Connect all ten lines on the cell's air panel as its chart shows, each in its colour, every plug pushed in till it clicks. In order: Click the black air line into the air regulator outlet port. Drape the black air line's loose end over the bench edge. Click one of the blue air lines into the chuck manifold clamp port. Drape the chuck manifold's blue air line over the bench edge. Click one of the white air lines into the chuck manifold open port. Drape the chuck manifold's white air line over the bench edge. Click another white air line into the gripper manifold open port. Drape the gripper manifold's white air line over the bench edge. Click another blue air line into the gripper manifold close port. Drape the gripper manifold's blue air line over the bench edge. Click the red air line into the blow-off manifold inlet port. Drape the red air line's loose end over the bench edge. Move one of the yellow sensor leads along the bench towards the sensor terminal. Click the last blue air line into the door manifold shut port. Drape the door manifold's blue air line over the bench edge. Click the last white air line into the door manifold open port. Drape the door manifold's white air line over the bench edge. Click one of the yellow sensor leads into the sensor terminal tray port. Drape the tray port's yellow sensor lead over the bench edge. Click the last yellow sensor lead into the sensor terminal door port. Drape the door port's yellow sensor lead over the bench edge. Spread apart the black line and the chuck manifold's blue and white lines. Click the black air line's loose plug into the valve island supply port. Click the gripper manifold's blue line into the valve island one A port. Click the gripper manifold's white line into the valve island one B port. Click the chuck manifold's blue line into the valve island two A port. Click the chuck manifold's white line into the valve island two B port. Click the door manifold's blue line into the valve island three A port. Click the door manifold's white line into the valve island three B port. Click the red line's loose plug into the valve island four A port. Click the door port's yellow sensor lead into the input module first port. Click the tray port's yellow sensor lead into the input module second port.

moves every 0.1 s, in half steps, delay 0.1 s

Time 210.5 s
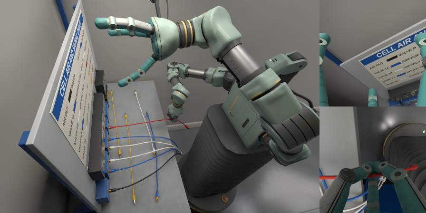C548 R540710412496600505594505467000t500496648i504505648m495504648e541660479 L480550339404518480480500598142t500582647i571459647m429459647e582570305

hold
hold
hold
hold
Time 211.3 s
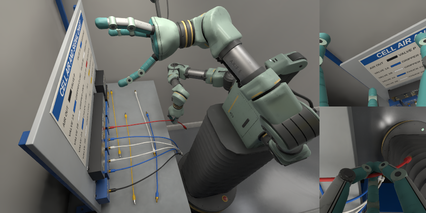C548 R541712412497600503594504467000t500495647i505504648m494503647e542662479 L480550338404517480480500598142t500582647i571459647m429459647e582570305

R502520494490500498500t500477499i525513499m476514499
R504524492488500498500t500474502m473517502
R504526492488500498500t500484501m477514501
R504528494486500498500m485509499
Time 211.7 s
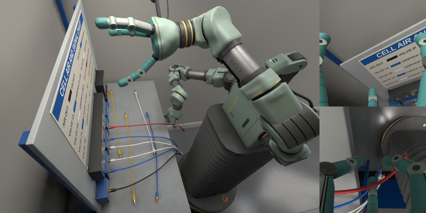C548 R541716411499600497594500467050t500468647i527515646m469517646e545668482 L480550339404517480480500598142t500582647i571459647m429459647e582570305

R502528494486500498500m492506499
R502528494486500498500m497503500
R504528492486500498500m501501501
R504528492486500498500m506497501
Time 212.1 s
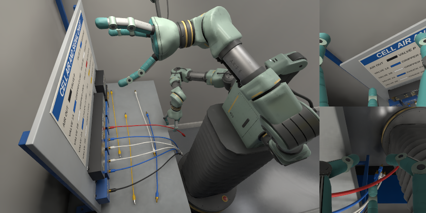C548 R541721410501599489594495467059t500466647i529517647m462523646e551674485 L480550339404517480480500598142t500582647i571459647m429459647e582570305

R504526494486500498500m508495501
R502512494488500500500m507495501e528528513
R500496496488500500500
R498458496t500496501
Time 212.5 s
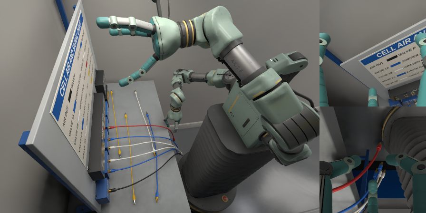C548 R542724409501598481594492467051t500469646i529517647m469518647e556678487 L480550339404517480480500598142t500582647i571459647m429459647e582570305

R496422496t500496501
R500392496498500498500
R504380498t500499500
R504378498t500501500
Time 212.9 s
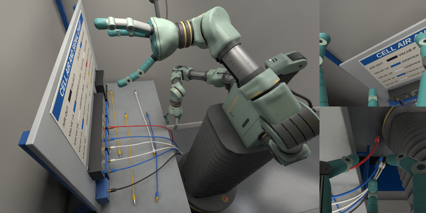C548 R541709409502598479594491468053t500465647i529517647m470517647e550668488 L479550338404518480480500598142t500582647i571459647m429459647e582570305

R504382498
R502404498e472434489
R502432498
R502462498
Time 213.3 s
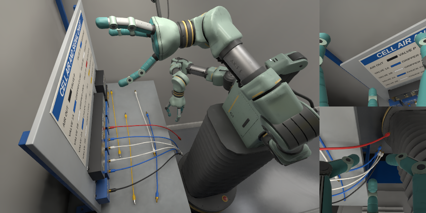C548 R541692409502598479594491468052t500466647i529517647m470517647e545655487 L480550338404517480480500598142t500582647i571459647m429459647e582570305

hold
hold
hold
hold
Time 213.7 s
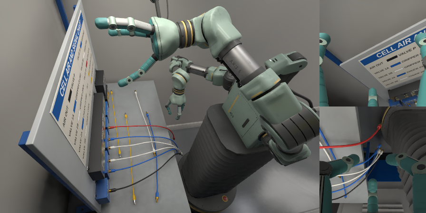C548 R541690409502598479594491468052t500466647i529517647m470517647e545653487 L480550339404517480480500598142t500582647i571459647m429459647e582570305

hold
hold
hold
hold
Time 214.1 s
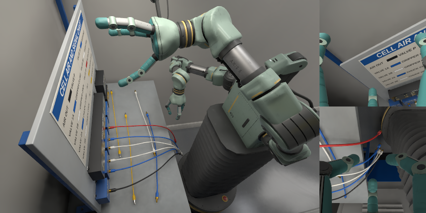C548 R541690409502598479594491468052t500466647i529517647m470517647e545653487 L480550339404517480480500598142t500582647i571459647m429459647e582570305

hold
hold
hold
hold
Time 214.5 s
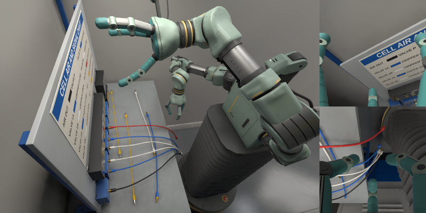C548 R541690409502598479594491468052t500466647i529517647m470517647e545653487 L480550339404517480480500598142t500582647i571459647m429459647e582570305

hold
hold
hold
hold
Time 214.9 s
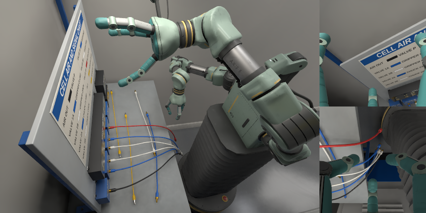C548 R541690409502598479594491468052t500466647i529517647m470517647e545653487 L480550339404517480480500598142t500582647i571459647m429459647e582570305

hold
hold
hold
hold
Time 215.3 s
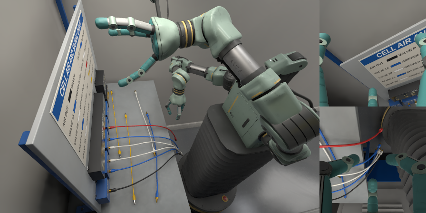C548 R541690409502598479594491468052t500466647i529517647m470517647e545653487 L480550339404517480480500598142t500582647i571459647m429459647e582570305

hold
hold
hold
hold
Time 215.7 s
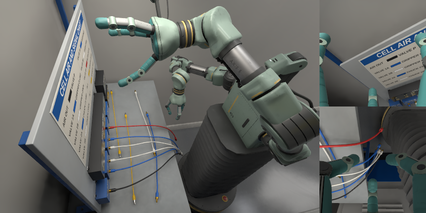C548 R541690409502598479594491468052t500466647i529517647m470517647e545653487 L480550339404517480480500598142t500582647i571459647m429459647e582570305

hold
hold
hold
R496496498502502502500t500505500i496498500m505497500
R486496496506506504500t500512500i490494500m511494500
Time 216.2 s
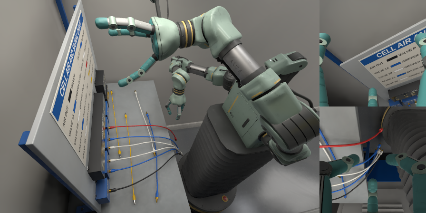C548 R541690409502598479594491467050t500467647i529516647m471517647e545653487 L480550339404517480480500598142t500582647i571459647m429459647e582570305

R466494495512512506500t500512500i490494500m511494500
R450492492516516509500t500512500i489494500m511493500
R430490490522522511500t500504498i495497498m506496497
R416490487526526513500t500516492i480489489m521488488
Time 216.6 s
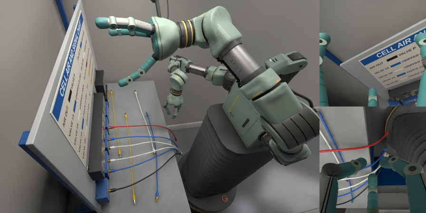C548 R533689408497599487591498459022t500482646i517510646m484509647e541649482 L480550339404517480480500598142t500582647i571459647m429459647e582570305

R406492487527532515500t500502499i497498499m502499499
R402494487527532517500t500512495i485492492m514492492
R400498484527534519500t500520488i476487481m524487481e463474427
R399502482527534519500t500497502i502501502m498502502
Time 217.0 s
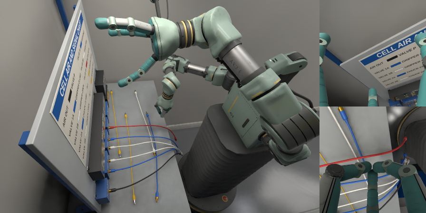C548 R515689406487599505581513444000t500492641i506503641m495502641e534642471 L479550338404518480480500598142t500582647i571459647m429459647e582570305

R397506480525534519500t500500501i497499500m503499500
R397510480523534519500t500491504i509505505m491505505
R397512482523534519500t500499501i500500501m500500501
R401514482523536519500t500496503i506504504m494504504
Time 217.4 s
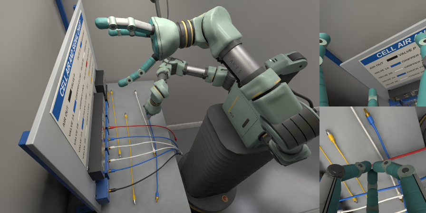C548 R497690404480595523566530431008t500486645i510505644m490505644e529639457 L480550338404517480480500598142t500582647i571459647m429459647e582570305

R406516487525534519500e481512405
R416520491525534517500
R426526497525534517500t500499500
R434530502525532515500
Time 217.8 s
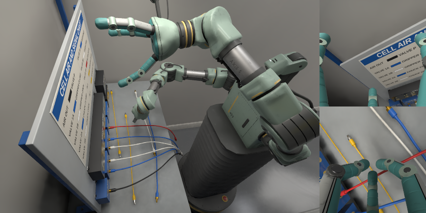C548 R481694402478588542547547425014t500485647i513507647m487507647e526640441 L480550338404517480480500598142t500582647i571459647m429459647e582570305

R440534504525532515500
R446536508525530515500
R454538512523528515500
R461540519522524513500
